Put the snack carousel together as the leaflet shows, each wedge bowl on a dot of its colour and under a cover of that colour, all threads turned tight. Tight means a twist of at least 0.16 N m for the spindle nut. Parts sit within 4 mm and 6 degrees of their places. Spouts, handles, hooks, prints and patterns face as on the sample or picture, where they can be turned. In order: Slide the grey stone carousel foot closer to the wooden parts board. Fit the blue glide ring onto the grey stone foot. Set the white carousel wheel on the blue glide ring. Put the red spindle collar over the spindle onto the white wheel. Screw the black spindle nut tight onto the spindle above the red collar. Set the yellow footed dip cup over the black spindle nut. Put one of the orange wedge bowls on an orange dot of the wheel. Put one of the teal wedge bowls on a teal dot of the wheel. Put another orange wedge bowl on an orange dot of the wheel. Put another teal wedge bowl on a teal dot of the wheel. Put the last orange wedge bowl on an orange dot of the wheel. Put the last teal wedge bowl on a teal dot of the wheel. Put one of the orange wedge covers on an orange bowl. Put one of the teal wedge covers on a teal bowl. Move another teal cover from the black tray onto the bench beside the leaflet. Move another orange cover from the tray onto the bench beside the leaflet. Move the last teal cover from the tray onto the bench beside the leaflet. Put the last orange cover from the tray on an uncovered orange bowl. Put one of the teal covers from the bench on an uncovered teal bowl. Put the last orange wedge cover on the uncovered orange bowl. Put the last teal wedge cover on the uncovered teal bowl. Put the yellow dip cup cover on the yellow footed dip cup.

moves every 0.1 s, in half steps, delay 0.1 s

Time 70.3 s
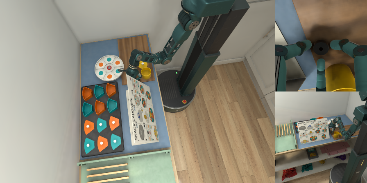C568 R472770387500600500557500582043t500470653i526515652m474515653e533749420

R500516500t500505500i498499500m502499500
R500508500500500500500t500506497i492496497m508496497
R500504500t500503500i498499500m502499500
Ri500500501m499500501
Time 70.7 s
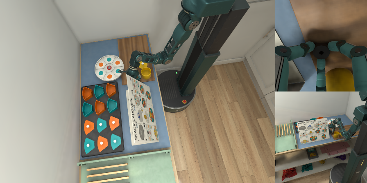C568 R472773387500600500557500582030t500477652i520512651m480512652e535749421

Rt500505498i494496497m507496497
Rt500511494i485491492m516491492
Rt500516492i479488488m521488488
R500498500t500515493
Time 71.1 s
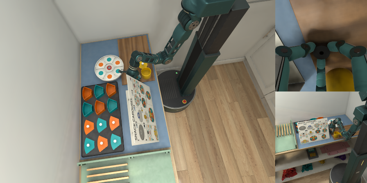C568 R472773387500600500557500582027t500479651i520511651m481511651e535749421

R500484500
R498468502
R480448508
R457436520500502500500
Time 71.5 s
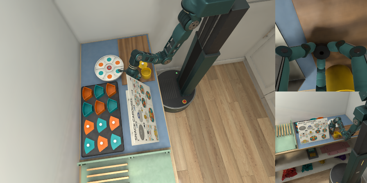C568 R472769387500600500557500582027t500479651i520511651m481511651e534749420

R432446533500504500500
R416466544500504500500
R408478551500504500500
R404484552
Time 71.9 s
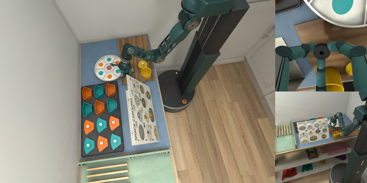C568 R457759394500600500559500581027t500479651i520511651m481511651e520743420

R404486550
R405488548
R406490548500498502500
R409494547500496502500
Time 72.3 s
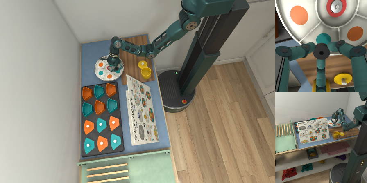C568 R437756405500600500559500581027t500479651i520511651m481511651e505733424

R420504541
R436516532502498502500
R463524519m519490490
R484522507
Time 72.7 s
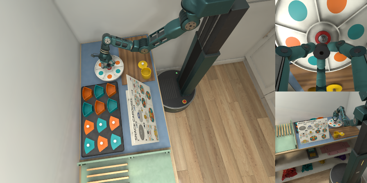C568 R421758413500600500557500582027t500479651i520511651m481511651e494723428

R498514500
R502506498500500502500
hold
R500500500
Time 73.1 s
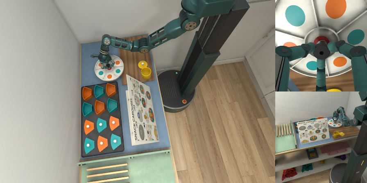C568 R421761413499600500557500582027t500479651i519511651m481511651e494722429

hold
R498506502
R498516502502502500500
R500518502
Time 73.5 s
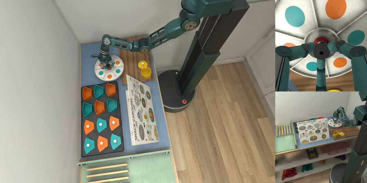C568 R420761413499600500558501582027t500479651i519511651m481511651e494722429

R500516500
R500508500m519490490
Rm519490490
Rm519491490
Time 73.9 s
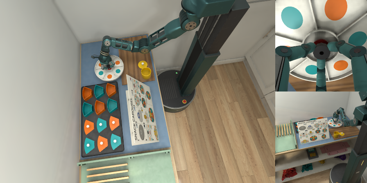C568 R420764413498600501558500581027t500479651i520511651m481511651e495723429

Rm519491490
R500502500500498500500m519491490
R500500498500486500500m519491490
R502500498500466500500m519491490
R502500500500440500500m519491490
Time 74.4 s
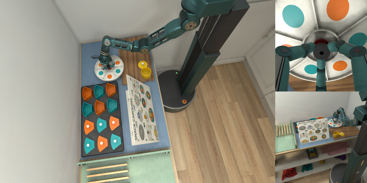C568 R420764413498600501552500585027t500479651i520511651m481511651e495723429

R502502500500418500500m519491490
R500500500500414500500m519491490
R500500500500422500500m519491490
R498500500502446500500m519491490
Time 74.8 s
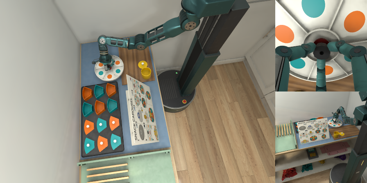C568 R421764413498600500500500600027t500479651i520511651m481511651e488715430

R498500500502468500500m519491490
R500500500500486500500m520491490
Rm520491490
Rm520491490
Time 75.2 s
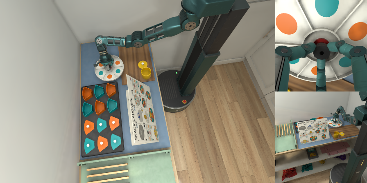C568 R421764413498600500479499598027t500479651i520511651m481511651e484707430

R498498498m520491490
Rm520491490
R498498498500506500500t500517492i477487486m523489487
R498498500500540500500t500519490i474485483m526487484
R498498500500578500500i473485483m527487484
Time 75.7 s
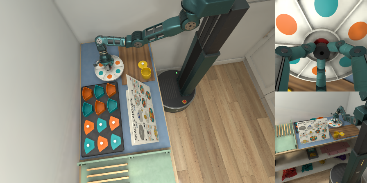C568 R421764413499600500483499599026t500480651i519511651m481511651e484707430

R498498500500596502500t500519490m527487484
R498498500500600502500m527487484
R498498500498602502500m527487484
R498498500498602502500m527487484
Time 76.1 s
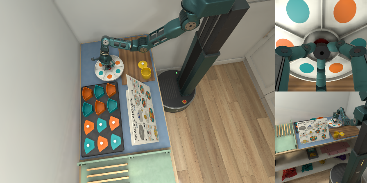C568 R421764413499600501549500587026t500480651i519511651m482511651e493721429

R498498500500600502500m527488484
R498498500500594502500t500515493i479488488m521490489
R498498500500564502500t500505498i492496497m507497497
R498498500500524502500t500499500i501500500m499500500
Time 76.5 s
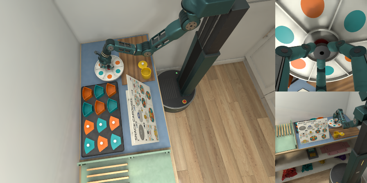C568 R420764413499600501593501537026t500480651i520511651m481511651e499728425

R500498502500466500500t500499500
R502498502502420498500t500498500i501500500m499501500
R502500502502398498500t500498500i501500500
R502500502500392498500i501500499m500500499
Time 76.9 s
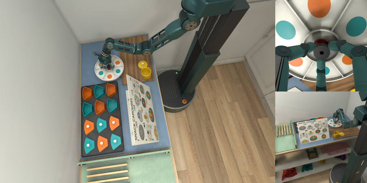C568 R420764413498600501578501562032t500477652i522513652m479512652e499727426

R502500500500392498500i500500499
R500500500500392498500t500498501i499499501m499501501
R500500500500394498500i496498502m498501501
R500498500500402498500t500502499i498499499m503498499
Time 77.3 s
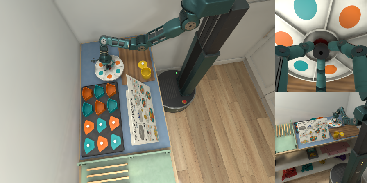C568 R420764414498600501512499599034t500475652i522512652m478513652e490717430

R500498500498432498500t500501500i499500500m501499500
R500500498498470498500t500499500i496498500m503498500
R500500500500518498500i497499501m499501501
R500500500500556498500i499499500
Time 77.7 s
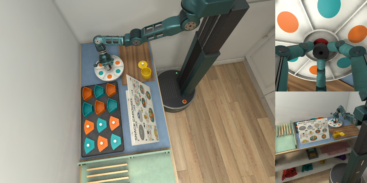C568 R420764413500600500474500597031t500475652i519511653m479512652e482702430

R502502500500578500500t500509497i490494494m511494495
R502502500500592500500t500518492i479488487m522487488
R502500500500602500500t500522489i472484481m528484482
R502500498500606500500t500520490
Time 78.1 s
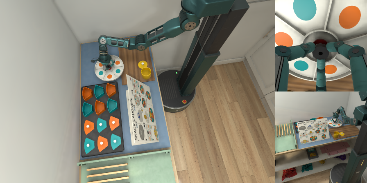C568 R420764414501600500531499595026t500479651i517510651m480511651e489716430

R504498499500606502500
R502498498500606502500i474485483
R503498496500596502500t500513494i482490490m519489490
R503498496502562502500t500503499i496497498m505497498
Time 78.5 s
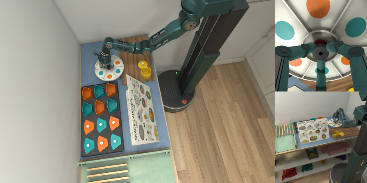C568 R420764414501600499588500548026t500479651i517510651m480511651e498726427

R501498496502514500500t500499500i501500500m499500500
R501500496502456500500t500499500m499501500
R500500498500414500500t500499500i501500500m499501500
R500500500500398500500t500499500m498501500
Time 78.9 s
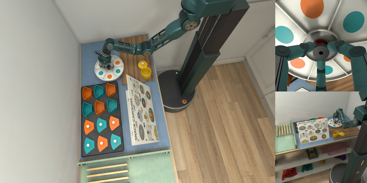C568 R420764414500600500586500551031t500476651i520511652m479512652e499727426

R500500500500394500500t500500499i500500499m499501500
R500500500500394500500
R498498500500396500500t500502501i501500500m502499501
R498498500498406500500t500497502i501501501m503498501
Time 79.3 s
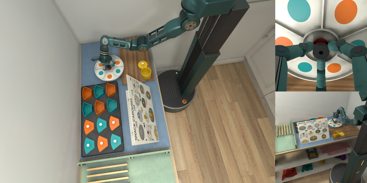C568 R421764413500600501527499596033t500476651i521512652m478513652e492719430

R498498500500414500500t500496501
R500498500500436500500t500500501i499500500m501499499
R500498500500464500500t500511496i488493494m513493493
R500502500500506500500t500520492i477487488m523487487
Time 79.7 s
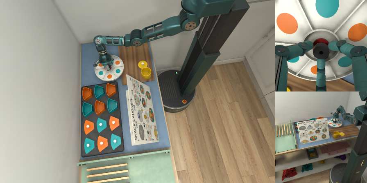C568 R420764413500600500474500597033t500475653i521512652m479512652e482704430

R498500500500548500500t500522488i472484482m528484482
R500498500500572500500t500520490
R500500500500588500500i475485484
R500500500500600500500m526485483
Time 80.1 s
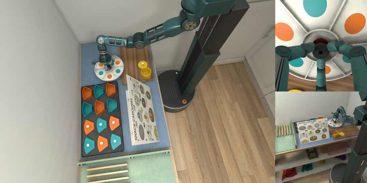C568 R420764414500600500508500600026t500478651i518511651m482510651e486711431

R500498498500606502500
R500500498500606502500
R500500498500606500500
R498498498500602500500t500517492i479488488m521488487
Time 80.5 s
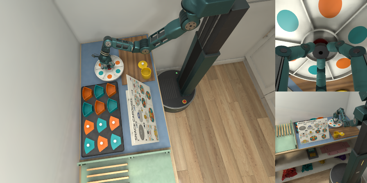C568 R421764414500600500574500567026t500478651i519511651m482510651e496724428

R498498498500570500500t500507497i492495496m509495496
Rt500499500i500500501m500500501
R498500500500474500500t500499500i501500500m499500500
R500500500500424500500t500498500i501500500m499501500
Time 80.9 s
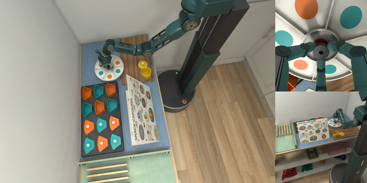C568 R420764413500600500594500533030t500477651i520512652m480511652e499728425

R500502500500398500500t500498500i501500499m499501499
R500500500500394500500
R500500500500394498500
R500500500500394498500t500500501i500500501m499501501
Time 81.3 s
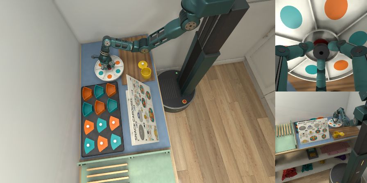C568 R420764413500600501550500586033t500475651i521512651m478513652e495723429

R500500500498402500500t500503501i498499501
R500500500498412500500i497498501
R500498500498428500500t500505500i496498500
R500498500500456500500t500501500i498499500m501499500
